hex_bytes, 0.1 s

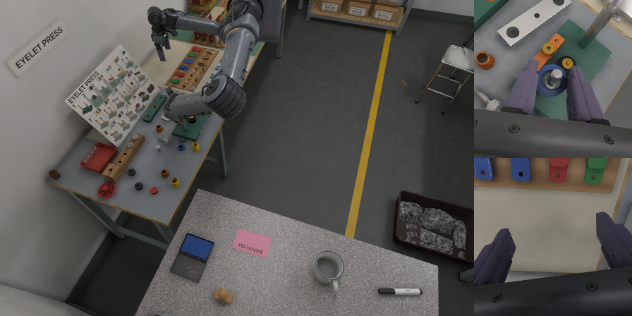R -427 984 1371, 0 100 0, -12 0 -99, 94. L -288 958 912, -12 71 70, 98 0 17, 35. Base. Camera 1919, -3 83 56, 100 4 0

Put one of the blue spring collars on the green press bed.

8008008008008008000007F180080E800800800BC7800800800
